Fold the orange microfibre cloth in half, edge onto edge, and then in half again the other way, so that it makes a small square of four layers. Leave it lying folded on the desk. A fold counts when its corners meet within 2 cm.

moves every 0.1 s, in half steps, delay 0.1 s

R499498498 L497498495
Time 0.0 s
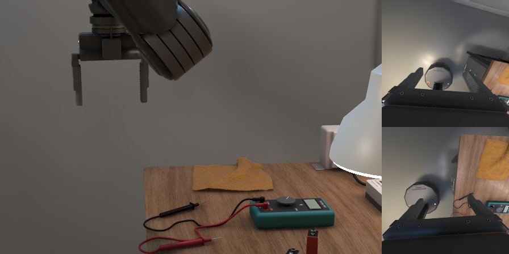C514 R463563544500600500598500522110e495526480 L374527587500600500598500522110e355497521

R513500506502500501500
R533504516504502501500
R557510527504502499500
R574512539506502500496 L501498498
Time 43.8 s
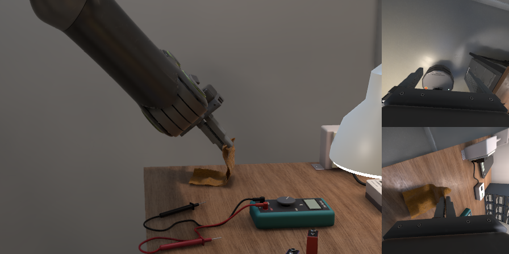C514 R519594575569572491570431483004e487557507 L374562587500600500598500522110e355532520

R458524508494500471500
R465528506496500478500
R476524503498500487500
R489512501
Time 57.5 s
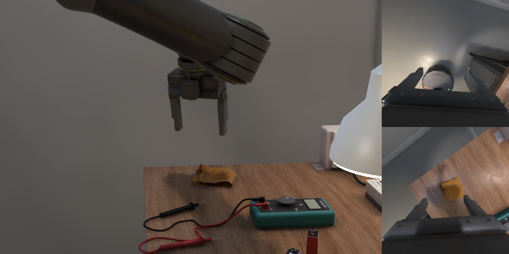C514 R504583576509598518590500457090e517531494 L374562587500600500598500522110e354532521

R491490503
R496496499
hold
hold
hold
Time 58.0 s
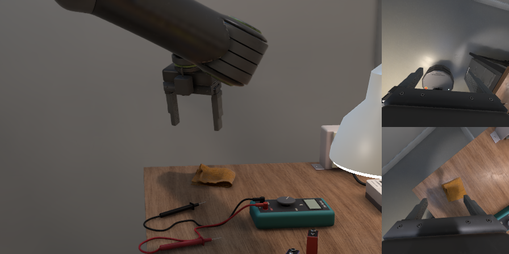C514 R504582577510598519589500454090e516532495 L374562587500600500598500522110e355532521

hold
hold
R499498498
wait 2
R507500492498498501488
R517500484496494505469
R525502478494488507500
R531504474494486507460
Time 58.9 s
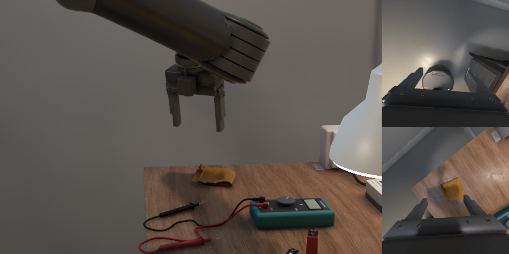C514 R506583575507598517590501457090e519528493 L374562587500600500598500522110e354532521

R533510474493486508460
R535516475491486508460
R533526474491486508466
R531538474493486508469
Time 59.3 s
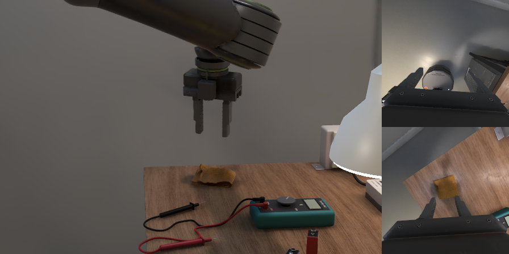C514 R514586570499599511594505467033e521524490 L374562587500600500598500522110e354532521

R528562477494488507500
R523580480494492505500
R510574488497496503500
R499556496
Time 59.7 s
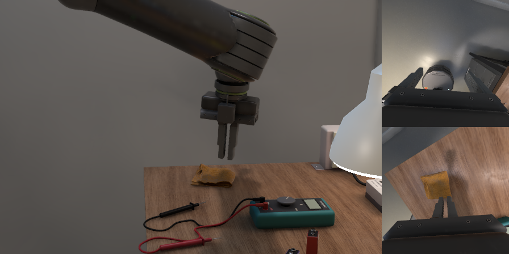C514 R520601565493600506596509474009e517533490 L374562587500600500598500522110e354532521

R496536499
R494522498
R492512500
R492506500
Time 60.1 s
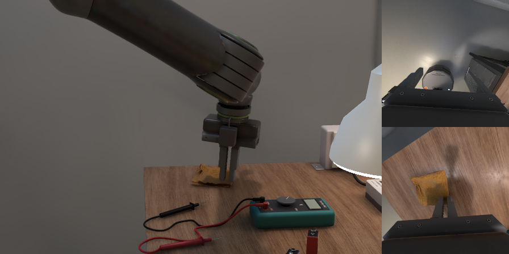C514 R519609566493600506596509475009e514538491 L374562587500600500598500522110e354532521

R492506500
R492504500500500500515
R492500500
R489500501500500500532
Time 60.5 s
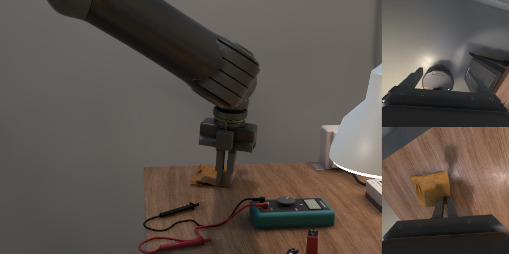C514 R517610566493600506596508475009e513540491 L374562587500600500598500522110e354532521

R485500502499500496500
R484500499498500493536
R483502501500500494500
R483502501499500496524
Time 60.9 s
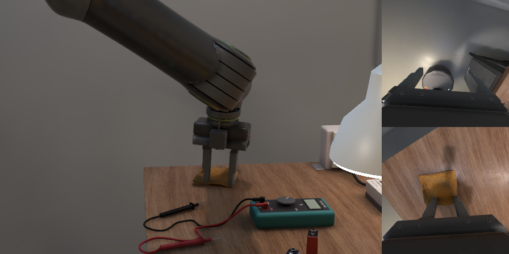C514 R514610567496600505597505475055e511542492 L374562587500600500598500522110e354532521

R481502501499500498500
R483502501
R483500501500500500497
R485498500
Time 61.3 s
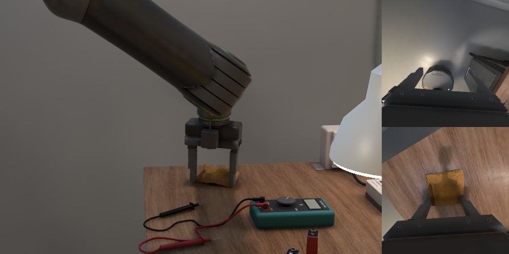C514 R511610568499600505597503475073e509543493 L374562587500600500598500522110e355532521

R490490499
R497478497500500500490
R499468498
R499468498500500500510
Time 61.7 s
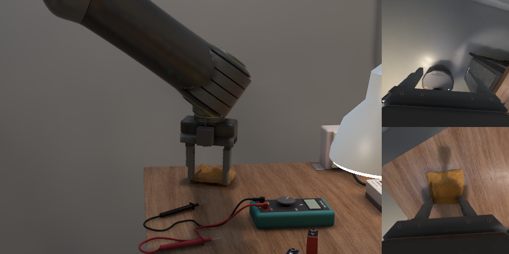C514 R510608568499600504597502475063e511542493 L374562587500600500598500522110e354532521

R499480498
R499492498
hold
hold
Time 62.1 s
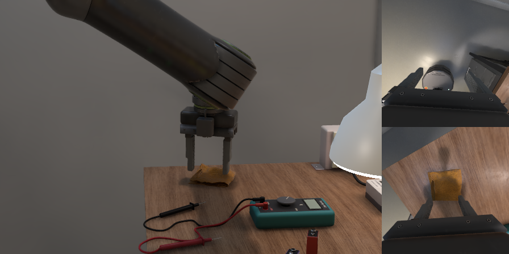C514 R510604568499600504597502475073e512540493 L374562587500600500598500522110e354532521

hold
hold
R499476498
R498452499502502501505
R491432508507504498500
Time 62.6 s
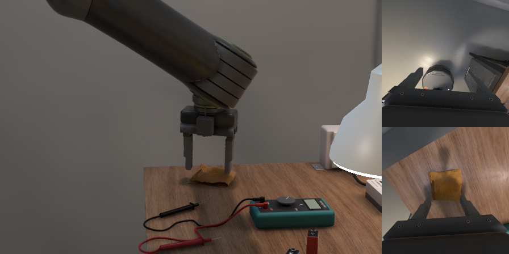C514 R510601568499600504597502475073e514537492 L374562587500600500598500522110e354532521

R485426516510508495513
R478432525514514494500
R474444530517516492517
R480460525515512492500
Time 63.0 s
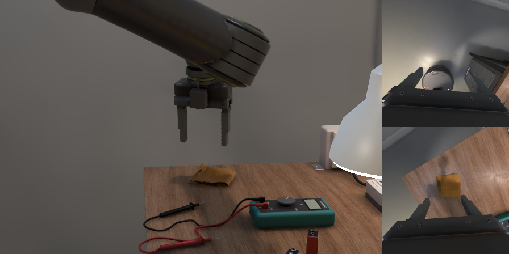C514 R506587573503599513594501467090e517531493 L374562587500600500598500522110e354532521

R484474518512510495500
R491486508507506498500
hold
R499498498
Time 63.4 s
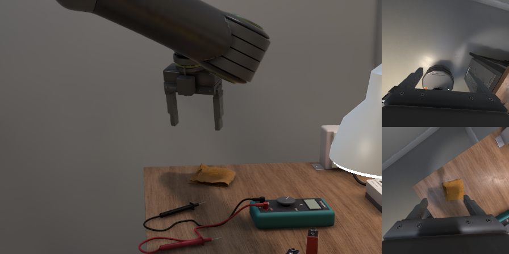C514 R503582577508598520592500461090e517531494 L374562587500600500598500522110e354532521

hold
hold
hold
hold
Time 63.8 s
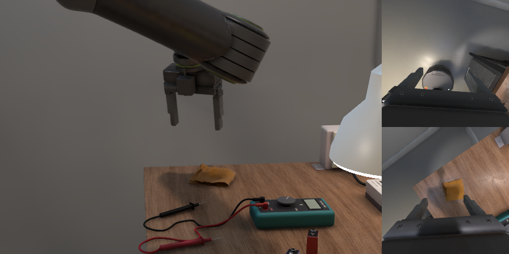C514 R503582577508598520592500461090e517531494 L374562587500600500598500522110e354532521

hold
hold
hold
hold
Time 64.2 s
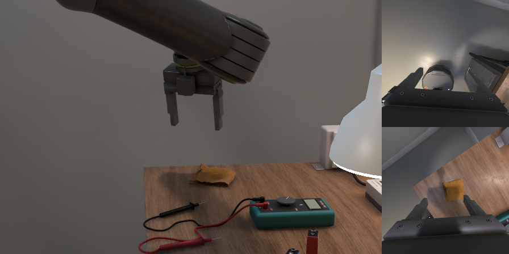C514 R503582577508598520592501461090e517531494 L374562587500600500598500522110e354532521

done
